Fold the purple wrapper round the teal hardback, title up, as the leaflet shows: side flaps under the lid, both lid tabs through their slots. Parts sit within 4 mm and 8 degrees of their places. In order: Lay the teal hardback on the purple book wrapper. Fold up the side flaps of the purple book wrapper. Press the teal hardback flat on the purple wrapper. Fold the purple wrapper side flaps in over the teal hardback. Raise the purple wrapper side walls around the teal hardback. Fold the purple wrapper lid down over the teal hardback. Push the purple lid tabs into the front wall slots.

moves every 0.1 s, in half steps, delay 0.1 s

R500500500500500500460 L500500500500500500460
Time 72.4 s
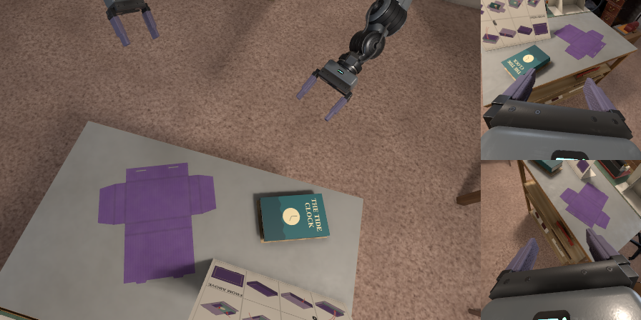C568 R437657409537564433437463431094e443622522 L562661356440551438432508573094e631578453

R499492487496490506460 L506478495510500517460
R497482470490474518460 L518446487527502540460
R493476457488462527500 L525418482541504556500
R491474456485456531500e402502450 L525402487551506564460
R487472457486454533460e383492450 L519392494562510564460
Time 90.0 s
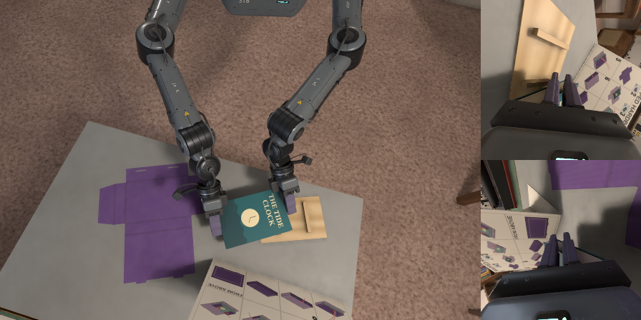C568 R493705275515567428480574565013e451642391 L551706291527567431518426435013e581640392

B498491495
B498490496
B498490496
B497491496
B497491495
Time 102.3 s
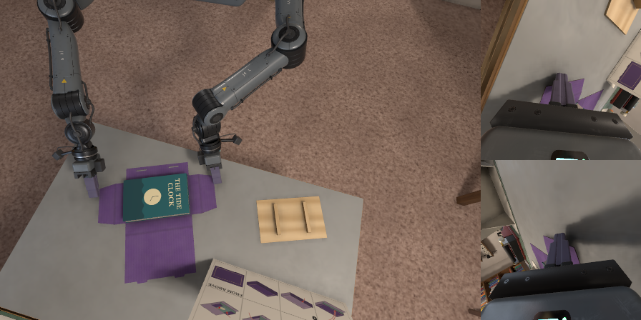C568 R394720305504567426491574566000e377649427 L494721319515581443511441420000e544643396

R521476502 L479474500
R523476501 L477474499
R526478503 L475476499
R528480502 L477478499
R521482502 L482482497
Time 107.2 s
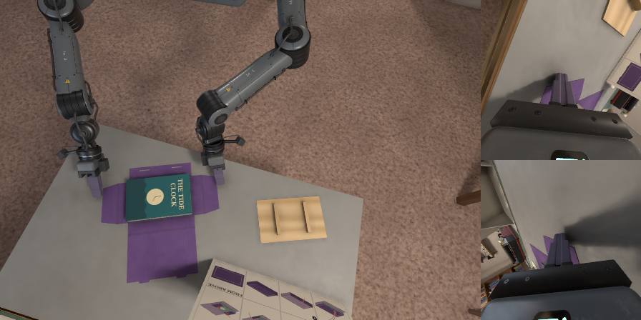C568 R396721306502567425492574566000e377650427 L497722318514581443510441420000e546643396

R515488500 L485486500
hold
L487494500
R513498500
hold
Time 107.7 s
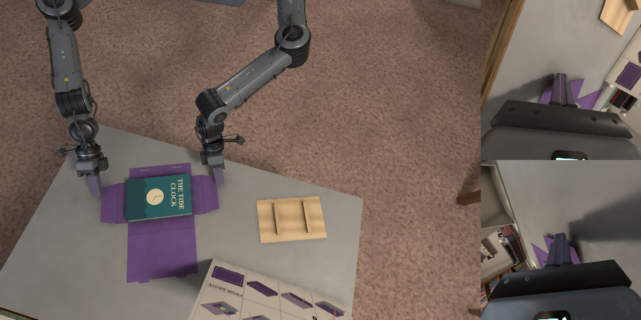C568 R396719306503567426492574566000e377649427 L496720318514581443510441420000e546642396

hold
R513496500 L487494500
R515492500 L487490500
R515488502 L485488500
R517486501 L485488500
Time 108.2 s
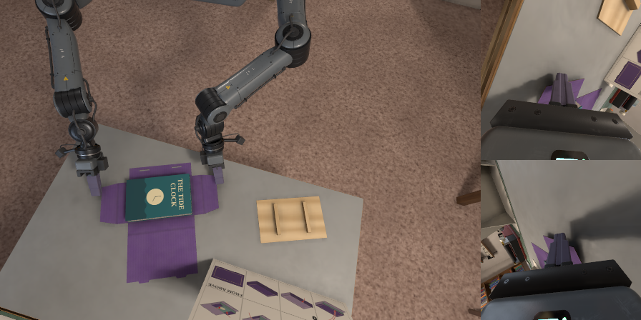C568 R396719306503567426492574566000e377648427 L496719318514581443510441420000e546642396

R519488501 L485486500
R519486501 L484486501
R521486502 L481484499
R523486501 L477484501
R528486502 L477484499
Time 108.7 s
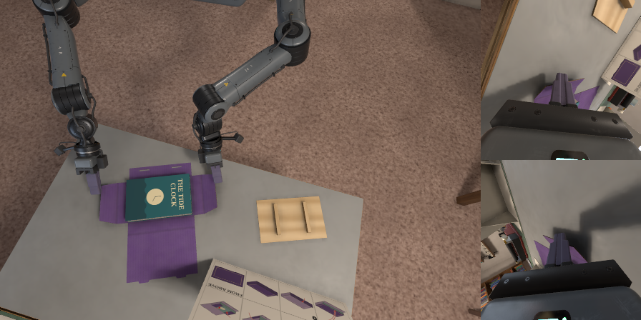C568 R398714306503567426492574566000e376646428 L494715318514581443510441420000e544640396

R528486502 L477488499
R519494501 L481494499
L490500501
hold
hold
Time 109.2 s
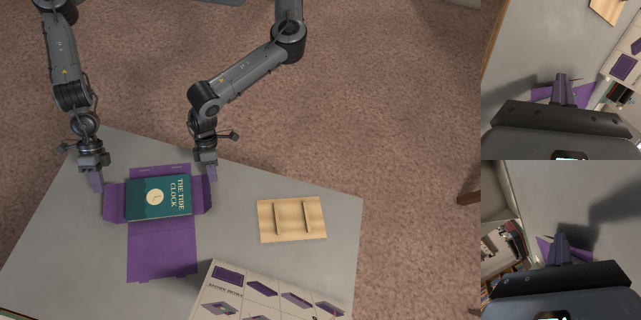C568 R401711307503567426492574566000e376645428 L491712317513581442510441420000e542639396

R515502502 L488504502
R521502502 L481502499
R528500502 L477502501
R530500503 L475502501
R528502504 L475504501e471494502
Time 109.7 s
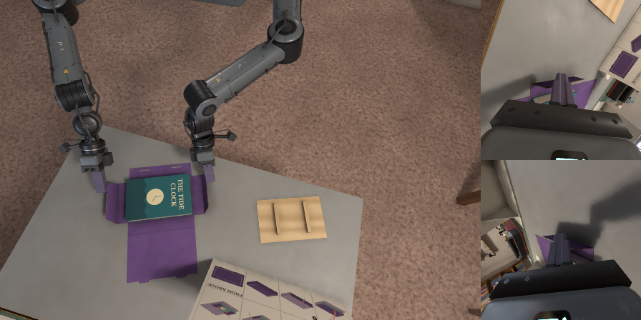C568 R404711307504566425492575566000e377645427 L488711317513580442510441420000e540639396

R525504505 L473506500
R525506505 L475508501
R525508505 L480510502
R514508504
R495506504 L507508504
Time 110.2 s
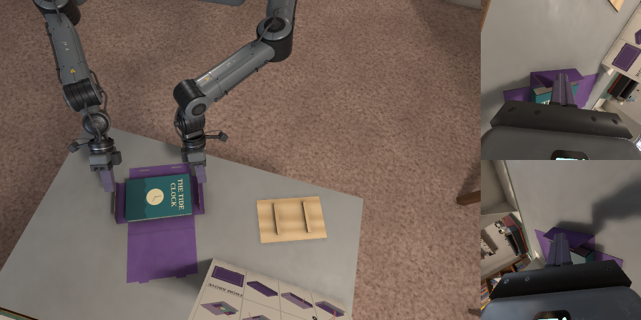C568 R411710307504566425492575566000e378644426 L482711316512580442510441420000e532638397

R466500500 L535504506
R446498495 L557500508
R448510493e493498504 L554510505
R459524496 L540524502
R479518498 L522522504
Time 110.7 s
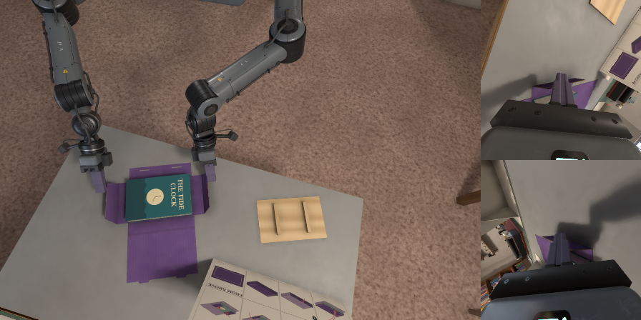C568 R402712307504567426492574566000e377644427 L491712317512581442510441420000e543638396

R492508500
hold
hold
hold
R505520503 L496520499
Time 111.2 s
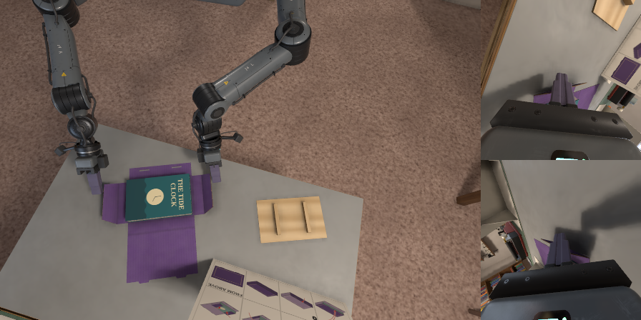C568 R399714306504567426492574566000e376646428 L494715318512581442510441420000e545640396

R509538502 L491538498
R518536503 L484534501
R531524505 L473520500
R537516506 L472510498
R535510504 L474508497
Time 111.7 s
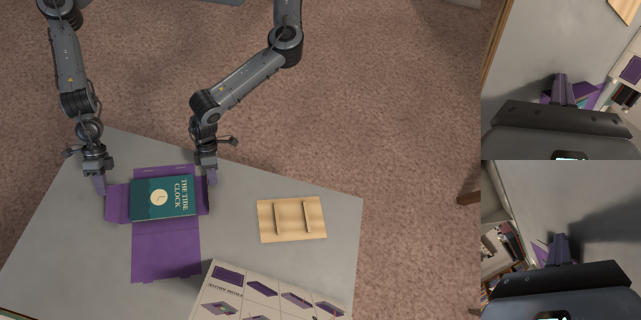C568 R402720307504567426492574566000e378649427 L490721317512581442510441420000e541643396

R539512505 L468504499
R545516505 L463504503
R548520507 L459504502
R550524506 L455504503
R546528507 L456506505
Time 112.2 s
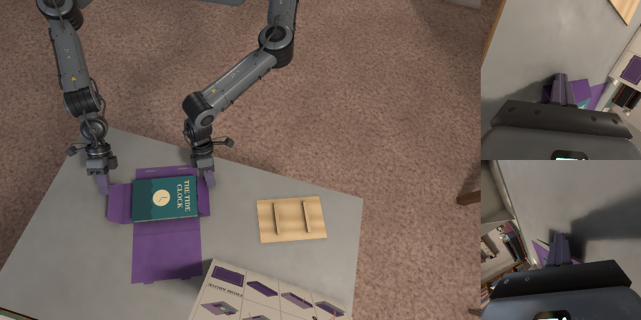C568 R404718307502565424493575565000e378649427 L489722316517580443510441420000e535644397

L456506507
R520520504 L480512510
R505496503 L493502506
R507490502 L493494506
R509486502 L491490505
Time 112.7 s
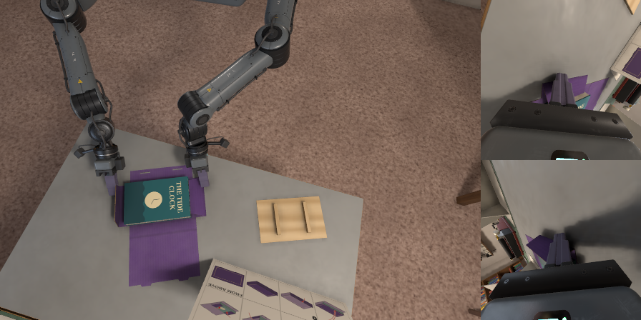C568 R409721307504567426492574566000e380650426 L484721316514580442510441420000e532645397

R507488502
hold
hold
hold
hold
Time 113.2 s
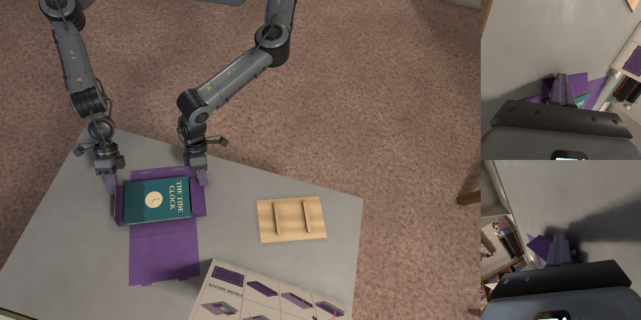C568 R409720308503567426492574566000e380649426 L483720316513581442510441420000e532644397

hold
L507498496
L514492490
L520484490
R502498499 L520478496
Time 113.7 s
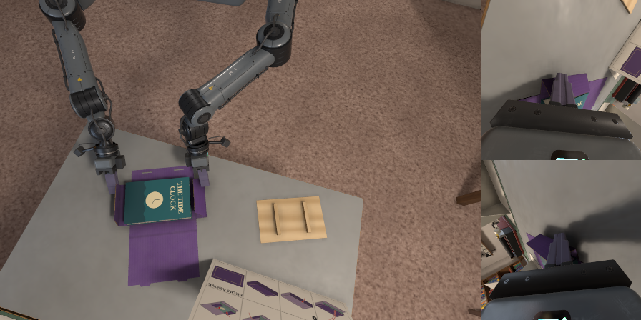C568 R410719308504567426492574566000e380649426 L485719315512581442510441420000e534643397

L515470500
L508462500e510472497
L498458501
L494458500
L494476500
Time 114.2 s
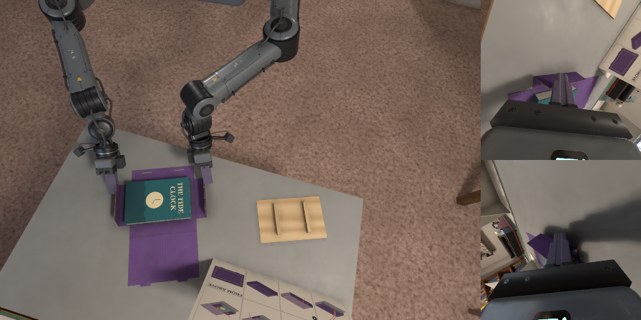C568 R410719308504567426492574566000e380649426 L487709315512581442510441420000e537637396

L498492499
hold
hold
hold
hold
R487488498500502500500 L474502491
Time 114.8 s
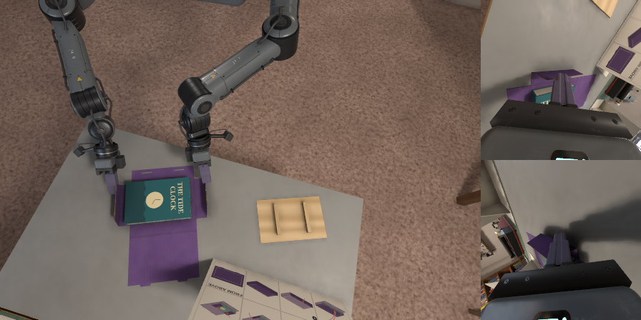C568 R410719308504567426492574566000e380649426 L486707315512581442510441420000e536636396

R474474495500504500500 L448504480500504500500
R468460491 L446510479
R477454486 L463516482
R501462483 L491522490
R523474480 L508524498
